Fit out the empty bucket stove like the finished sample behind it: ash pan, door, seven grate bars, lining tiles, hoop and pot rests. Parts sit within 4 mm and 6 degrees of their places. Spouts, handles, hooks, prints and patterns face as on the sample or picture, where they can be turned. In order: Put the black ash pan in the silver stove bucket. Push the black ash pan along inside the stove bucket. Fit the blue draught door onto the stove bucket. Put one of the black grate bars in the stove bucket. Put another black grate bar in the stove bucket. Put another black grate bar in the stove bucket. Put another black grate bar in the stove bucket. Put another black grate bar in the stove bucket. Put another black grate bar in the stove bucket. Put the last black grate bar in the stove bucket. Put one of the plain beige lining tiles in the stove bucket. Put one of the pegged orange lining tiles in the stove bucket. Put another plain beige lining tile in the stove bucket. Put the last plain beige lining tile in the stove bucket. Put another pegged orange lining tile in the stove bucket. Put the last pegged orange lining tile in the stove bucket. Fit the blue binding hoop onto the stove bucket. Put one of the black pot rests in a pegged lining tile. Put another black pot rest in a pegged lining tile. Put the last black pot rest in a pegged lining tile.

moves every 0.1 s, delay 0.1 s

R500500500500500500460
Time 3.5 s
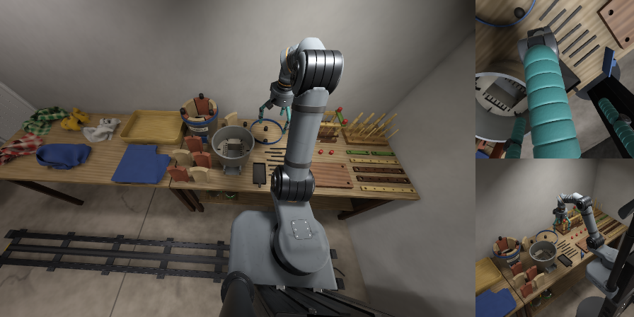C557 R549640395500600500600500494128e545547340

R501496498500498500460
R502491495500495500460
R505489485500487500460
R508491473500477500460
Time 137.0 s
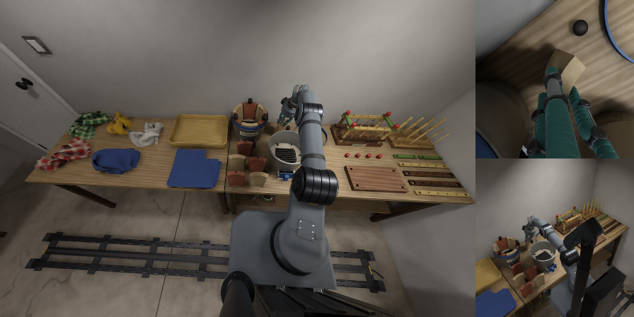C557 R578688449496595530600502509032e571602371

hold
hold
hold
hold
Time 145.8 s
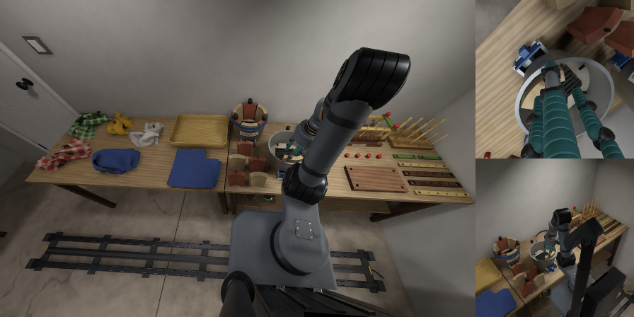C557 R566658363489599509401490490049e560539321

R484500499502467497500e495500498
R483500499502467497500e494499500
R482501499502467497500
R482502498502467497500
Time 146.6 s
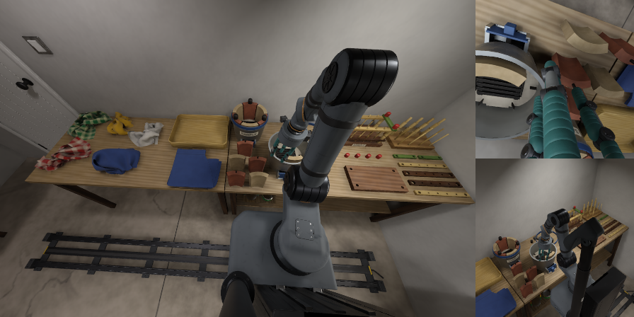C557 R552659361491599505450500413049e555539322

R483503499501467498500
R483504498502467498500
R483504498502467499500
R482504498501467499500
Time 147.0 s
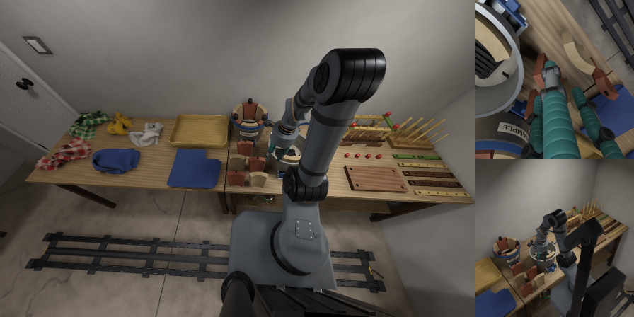C557 R544661360493600503505503400049e551539324

R483504499501467499500
R483505499501467499500
R483505499501467499500
R483504498500467499500
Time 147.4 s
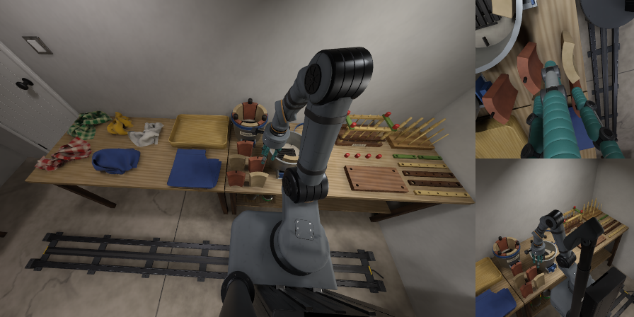C557 R537663360494600501553504415049e547541327

R483504498500467500500
R483505498500467500500
R483505499501467500500
R483505499501467500500
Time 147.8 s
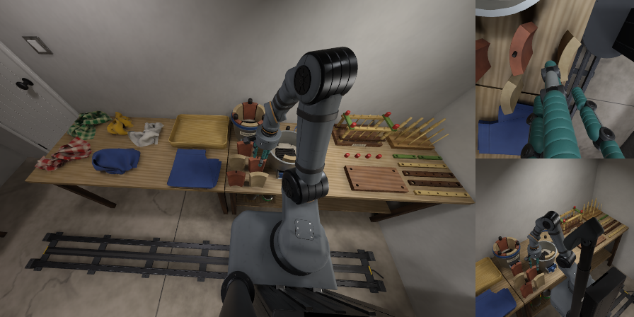C557 R529665359495600498588503452049e542542330

R483505498500467500500
R483505498499467501500
R483505499500467501500
R483506499500467501500
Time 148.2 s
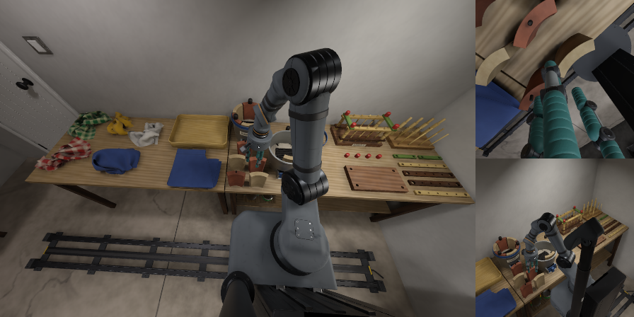C557 R523667359496600496600504494049e538544332

R483506498500467501500
R483506498500467501500
R483507499500467502500
R483508498499467502500
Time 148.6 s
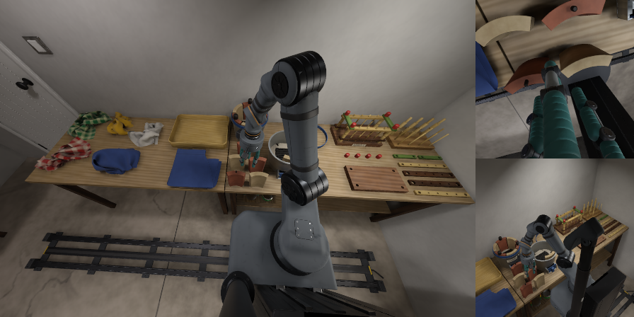C557 R514670358498600494587505549049e532547335

R484508499499467501500
R483509499499467502500
R483510498499467502500
R484512498500467502500
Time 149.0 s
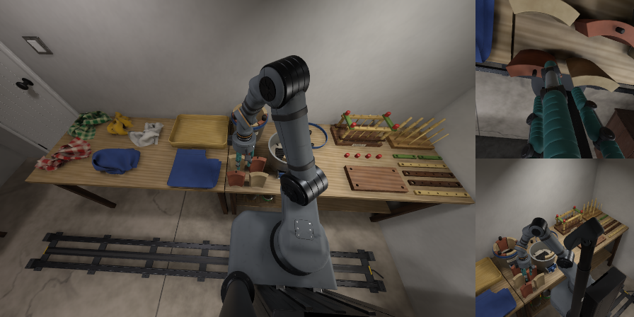C557 R507674357499600491553508585049e525551338

R483515498500467503500
R486517499499472502500
R491516500499482502500
R495512500500491501500
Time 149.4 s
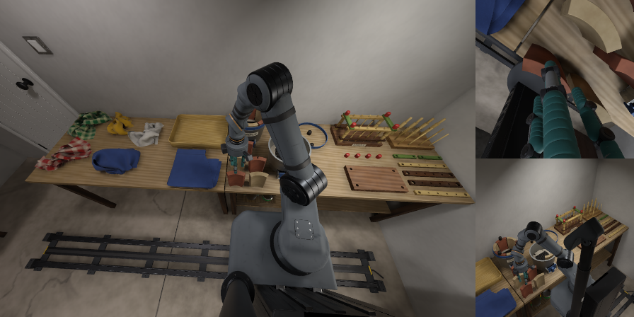C557 R501680357500600490514510599049e520555341

hold
hold
hold
hold
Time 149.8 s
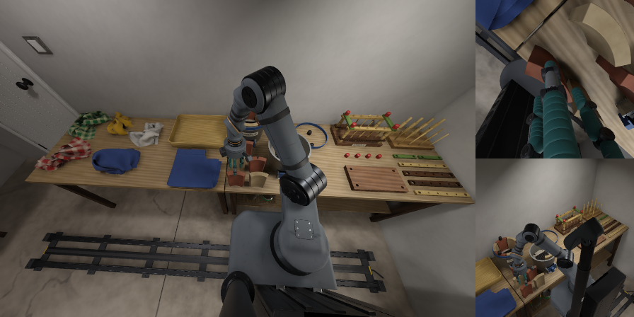C557 R500683357500600490506510599049e518558342

hold
R502509499
R503518498499500500500
R502520498
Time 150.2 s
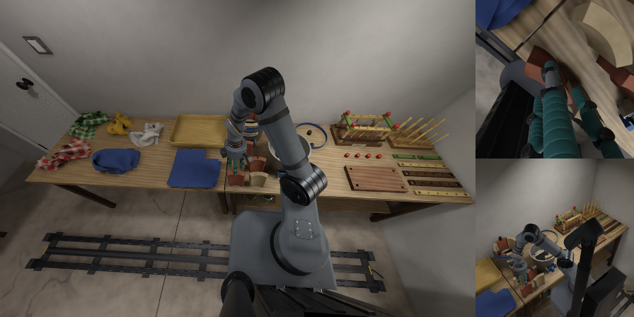C557 R501687356500599489506511599049e517560344

R500518498
R500514498
R500511499
R500506500
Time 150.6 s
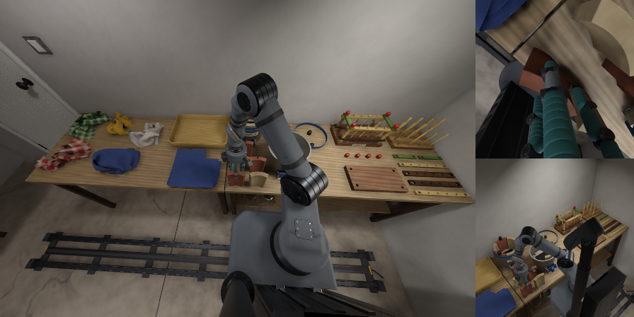C557 R501693356500599489506511599049e515565347

R500503500
hold
hold
hold
R500500500500500500460
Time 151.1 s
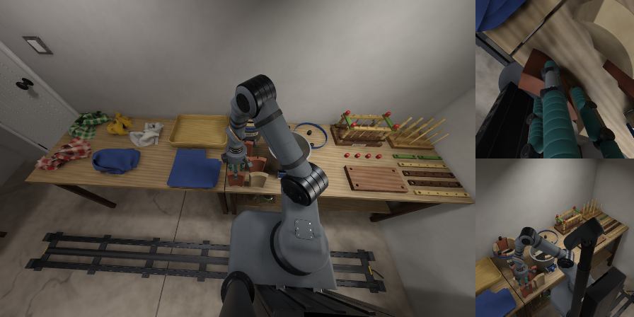C557 R501694356500599489506511599049e514566347

R500500500500500500460
R500500500500500500460
R500500500500500500460
R500500500500500500466
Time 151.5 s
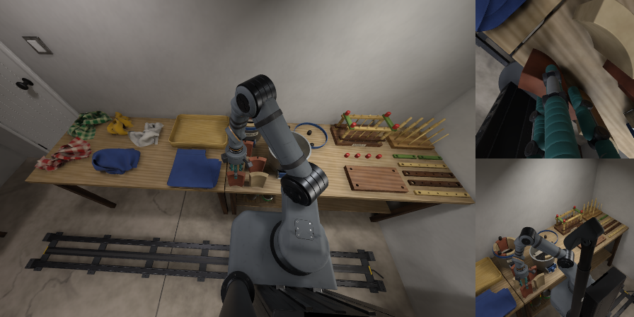C557 R501694355500599489506511599033e514566347

hold
hold
hold
R500497501
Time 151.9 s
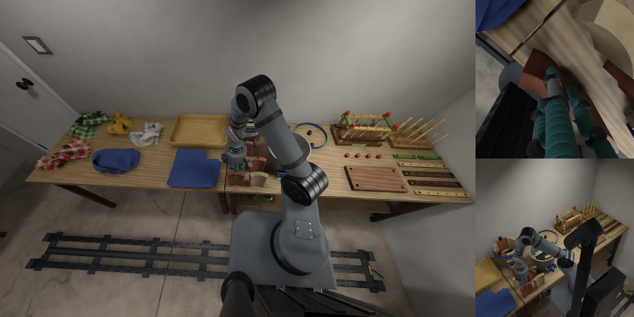C557 R501694355500599489506511599032e514566347

R500493501
R500487500
R500483499
R500483499
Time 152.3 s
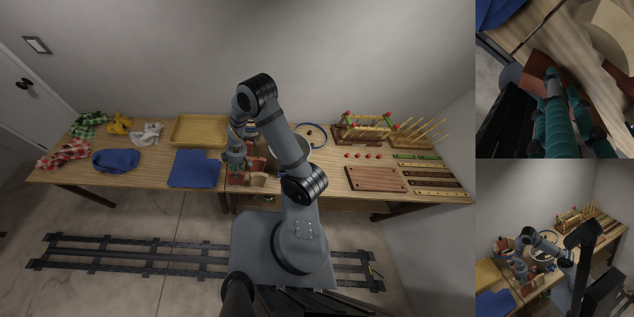C557 R501691355500599489506511599032e515564346

hold
R500497500
hold
hold
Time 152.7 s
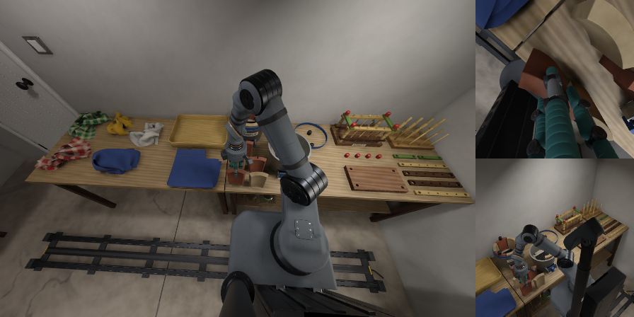C557 R501687355500599489506511599032e517561344

hold
hold
hold
R500499499
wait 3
R501491500
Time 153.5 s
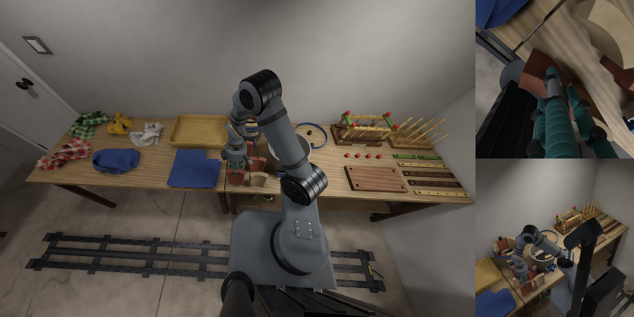C557 R501688355500599489506511599032e517561344

R501482500
R500468500
R500456500
R502448500500502500500
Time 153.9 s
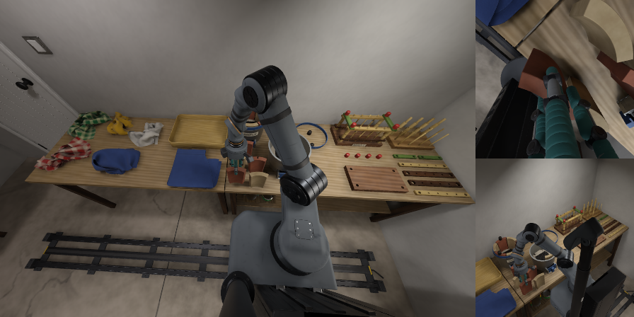C557 R501678355500599489506511599032e522553338

R506446501500504500500
R514448503500508500500
R522452504501513500500
R532461506501519499500
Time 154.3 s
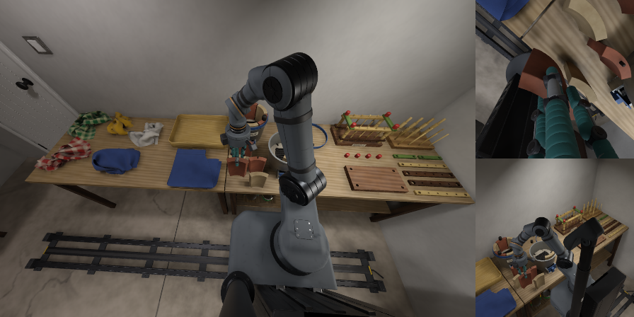C557 R505655356499599490515510598032e534542326

R539470508501523499500
R541480510501525499500
R542488509501526499500
R542492508501526499500
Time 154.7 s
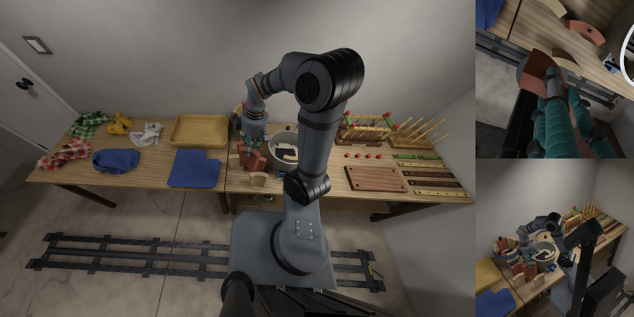C557 R521644360497600492548508588032e546539320

R542492508501525499500
R542492509501525499500
R543492509501525499500
R543492509501525500500
